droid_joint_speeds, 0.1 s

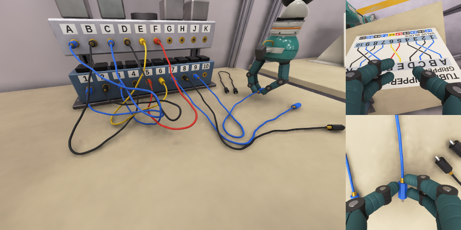R joints 92 85 -103 97 99 -64 17, 446 -426 36, 1 -3 -100, 98 18 0, 7, tips 0 -14 144, 12 9 145, -12 11 145. L joints 88 118 -46 109 122 -115 -83, 264 453 362, -1 1 -100, 30 95 1, 27, tips 0 22 146, 12 -21 147, -12 -21 147. Torso joints 478. Base. Head -20 35. Camera 191 -30 198, 76 -28 -58, -34 -94 0

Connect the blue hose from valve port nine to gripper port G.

[0.29, 0.50, 0.27, 0.47, 0.09, -0.38, -0.67, 1.00, 0.000, -0.015, 0.010, 0.000, 0.010, 0.005, 0.000, 0.010, 0.005, 0.00, -0.02, 0.01, 0.00, 0.00, -0.01, 0.02, 0.79, 0.000, 0.000, 0.000, 0.000, 0.000, 0.000, 0.000, 0.000, 0.000, 0.000, 0.000, 0.000, 0.00, 0.00, 0.00]
